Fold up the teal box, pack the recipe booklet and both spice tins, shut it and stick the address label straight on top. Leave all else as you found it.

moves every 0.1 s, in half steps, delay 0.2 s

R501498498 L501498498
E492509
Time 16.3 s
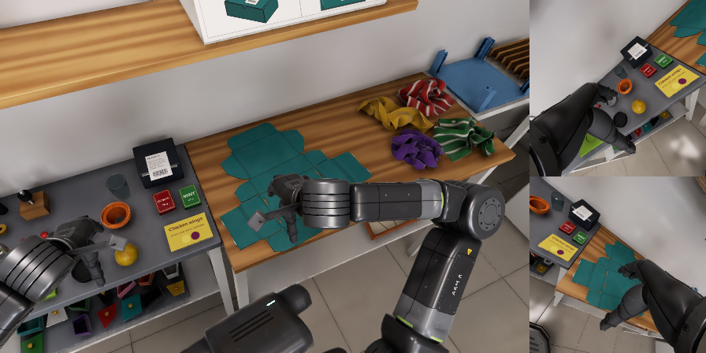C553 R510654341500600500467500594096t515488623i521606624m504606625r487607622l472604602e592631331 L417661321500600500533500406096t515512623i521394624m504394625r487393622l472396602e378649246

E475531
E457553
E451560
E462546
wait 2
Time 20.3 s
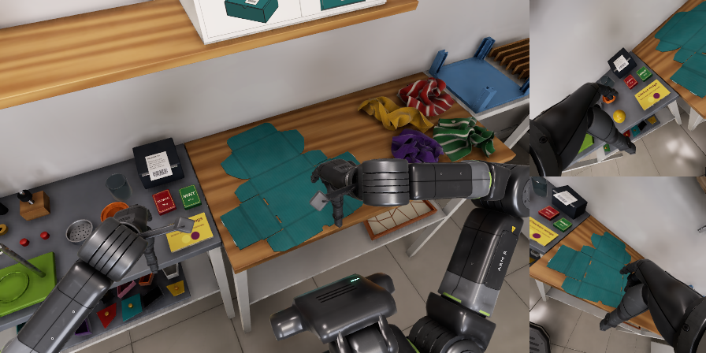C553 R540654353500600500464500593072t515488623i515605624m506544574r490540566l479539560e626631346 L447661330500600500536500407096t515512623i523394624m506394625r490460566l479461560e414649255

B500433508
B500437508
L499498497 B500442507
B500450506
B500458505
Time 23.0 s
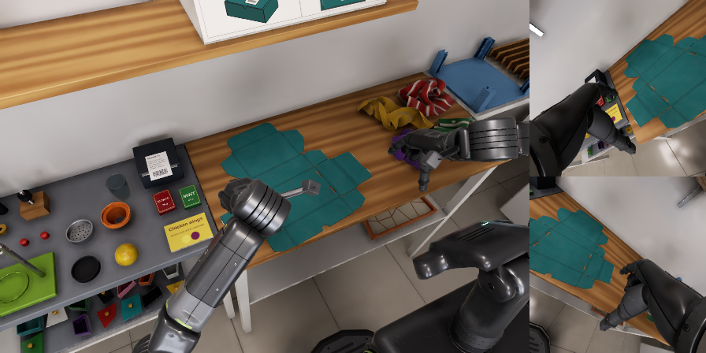C553 R582656375501600499459501591070t515489623i515603624m506544574r490540566l479539560e665634370 L492661347500600501534501406096t515512623i524396625m506394625r490460566l479461560e459651267

R462550588496488498500t500512498i500489488e476532525 L497516538507542505500t500495500i500504500m500505500
R464548584496488498500t500509493i501489485 L498516536507542505500t500498501i500502500l500500499
R465548585496490498500t500510486i500496492 L498516536508542506500t500490501i499506501m500507500r500499498l500500498
R465550587496490498500t500510484i500497494 L495516537508542506500t500497500i500501500m500501500r500499500l500500499
R463550586496490498500t500507494i500499499 L494516539507542505500t500492500i500503500m500503500r500500499l500500499
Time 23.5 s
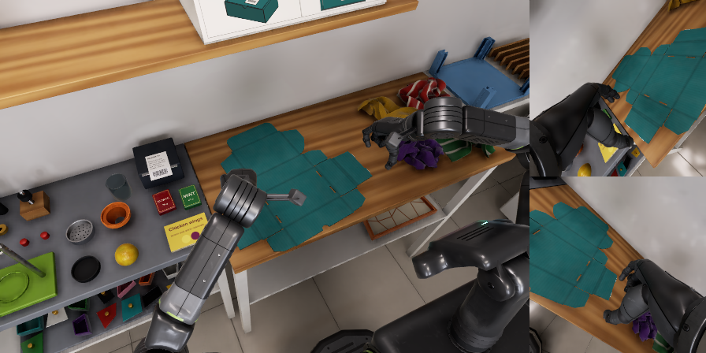C553 R572668397503600494450507586039t516507621i516578611m506544574r490540566l479539560e658642377 L490666357496600506499506400082t515501625i524405625m506405625r490460566l479461560e457656269

R463548586497488497500t500507502i502490496m500500498r500501498l500500498 L497516538507542505500t500505499i500498499m500498500r500500501l500500501
R463550586497488497500t500502497i500499499m500499500r500500499l501500500e446528518 L497516538507542505500
R465546581496490498500t500506495i500496498m500499499r500500499l500500499e448526515 L497518538507542505500i500498500r500500501e502514525
R478530551t500499495i499504501m500500501r500500501l500500501 L497518538507542505500e503512528
R493510521 L497516538508542506500e505512533
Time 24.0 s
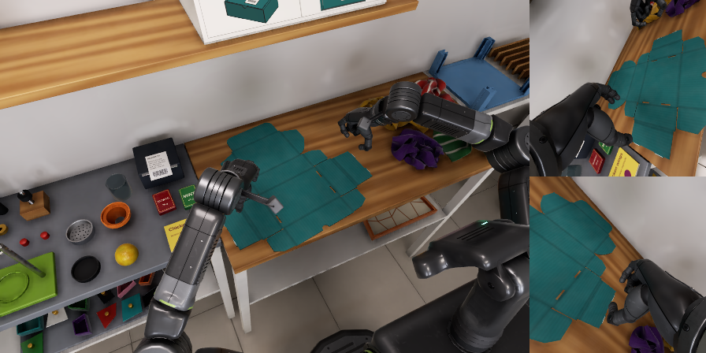C553 R563681418507599491442512581026t516518610i516574607m506543573r490540565l479539559e647650382 L489671367496599513463511408079t515500624i524406625m506406625r490460566l478461559e457661274

L498516536508542506500e507518540
R503494497502500501500 L498514536507542505500e510514543
L497516538507542505500
L496518540507542505500
L494518539507542505500
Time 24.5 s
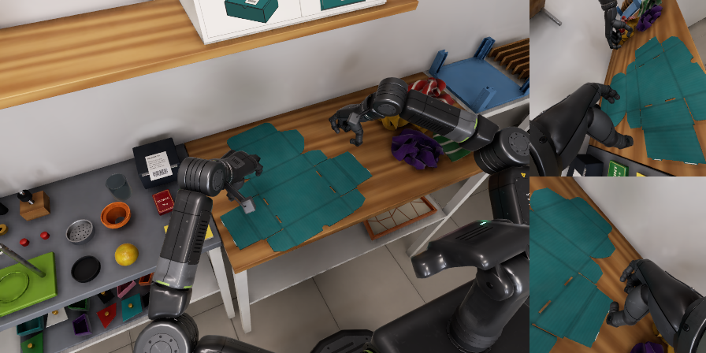C553 R561684423507599490441512580028t516517607i516577608m506544574r490540566l478539560e645651382 L488675377498598520433513427080t515501624i524406625m506406625r490460566l478461560e459664284

L496516535507540505500
L499508523505526504500
hold
L503496499502502501500
hold
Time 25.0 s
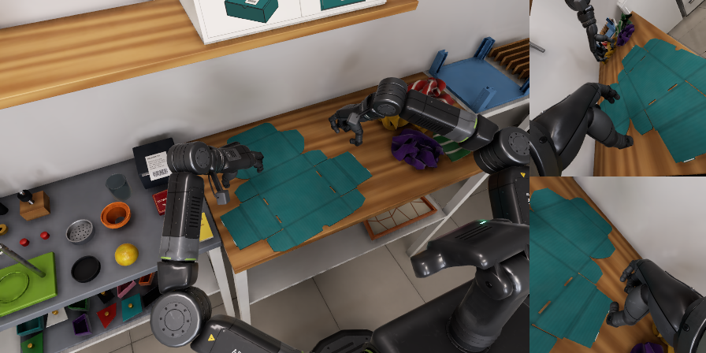C553 R561684423507599490441512580028t516517607i516577608m506544574r490540566l478539560e645651382 L486680385501597524414514451080t515501624i524406625m506406625r490460566l478461560e463666294

L501498498
hold
hold
hold
R503496497 L503494497
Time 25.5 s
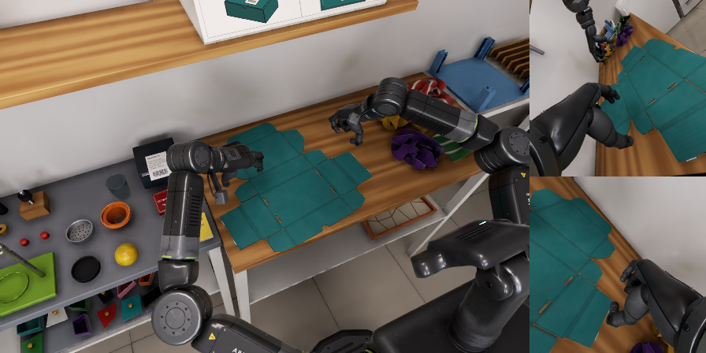C553 R561684423507599490441512580028t516517607i516577608m506544574r490540566l478539560e645651382 L486679385501597525414514451080t515501624i524406625m506406625r490460566l478461560e463666294

hold
hold
hold
R503530499 L503530499
R503564499 L503562499
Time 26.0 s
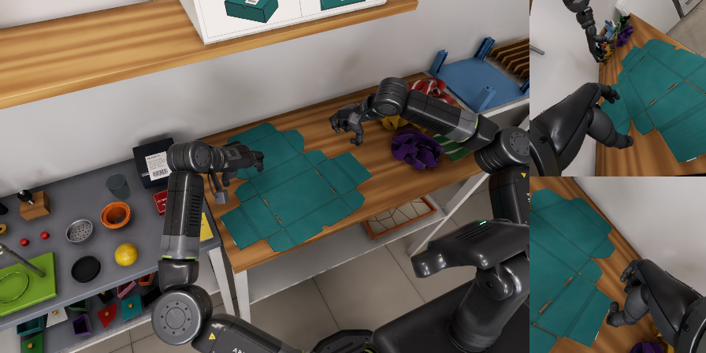C553 R561684423507599490441512580028t516517607i516577608m506544574r490540566l478539560e645651382 L486679385501597525414514451080t515501624i524406625m506406625r490460566l478461560e463666294

R503586499 L503586499e491538485
R501580498 L503582499e492530483
R503570497 L502570496e495530487
R503560497 L502558496e498528495
R503544497 L501544498
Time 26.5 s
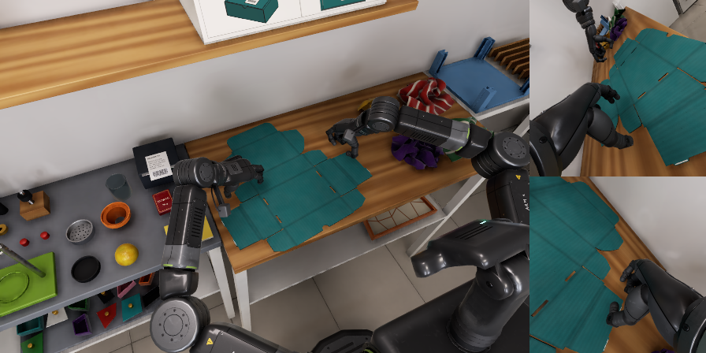C553 R561701423507599490441512580028t516517607i516577608m506544574r490540566l478539560e648659384 L487697385501597525414514451080t515501624i524406625m506406625r490460566l478461560e461673290

R501532498 L503532499
R503518499 L503518499
hold
hold
Lt502499501
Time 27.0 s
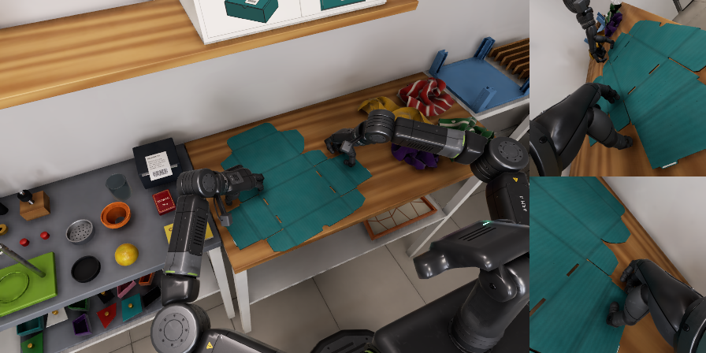C553 R561708423507599491441511580028t516517607i516577607m506544574r490540566l478539560e648662384 L487703385501597525414514451081t514501624i524406625m506406625r490460566l478461560e461676289

Ri500501501
R506502492 L502506496
R514498482 L506504492
R524496469498502499500 L510502487
R532496457498508499500 L514500482501502498500t504498500
R536496448498512499500e536488492 L518498479501506498500t506498500
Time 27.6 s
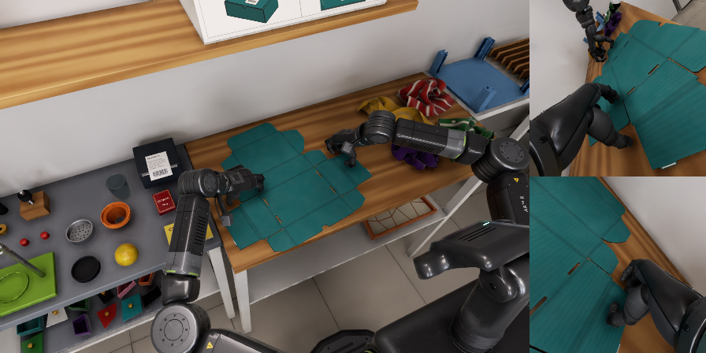C553 R563708421507599491441511580029t516517607i516577607m506544574r490540566l478539560e651662384 L487703384500597525414513451081t512501624i524406625m506406625r490460566l478461560e460676288

R535496445500514500500 L519498476501512498500t507498500
R533498444501514498500 L520500474499516497500t506499500
R528498445498512499500 L522500475499518497500t505499500
R520484454502510501500 L521490483496516498500
R509456474506508502500 L516470494494508499500
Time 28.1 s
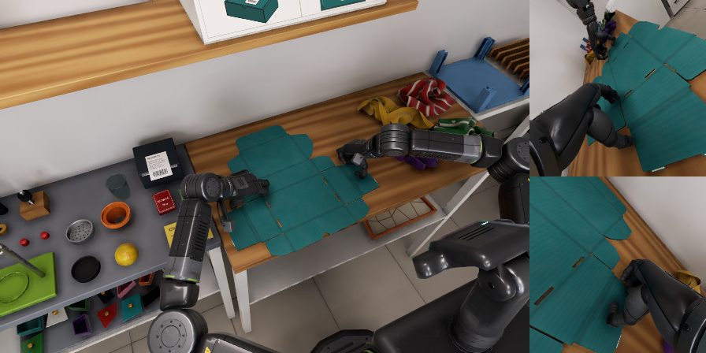C553 R570708409506599490450511586029t516517607i516578608m506544574r490540566l478539560e660660382 L491703379503597525410513458080t515500624i524406625m506406625r490460566l478461560e459677286

R502444470515506506500i500499500 L529462508487502499500
R500456445521506511500e515474491 L558474516481500498500t498501500
R500476415527506514500e508478492 L585492521479500498500t497501500e529480565
R497484401528506512500e493478497 L595498522480500500500t497501500e531480564
R492488392528504512500e471478503 L595496522481500498500e536482563
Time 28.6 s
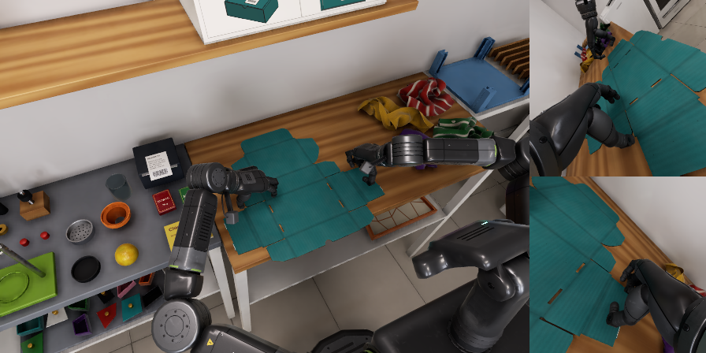C553 R571699398500600501455499589028t516517607i516577608m506544574r490540566l478539560e663655380 L500698380505599515408510462080t518500624i524406625m506406625r490460566l478461560e463674295

R488494392525506513500e447478507 L595498522481500498500e539488565
R480498395525506513500e417474510 L585502521479500498500e543490562
R469500401525504513500 L571506518478500499500
R454504404524502510500e362458497 L547514512483498499500
R443512410518502508500e344438472 L524524504
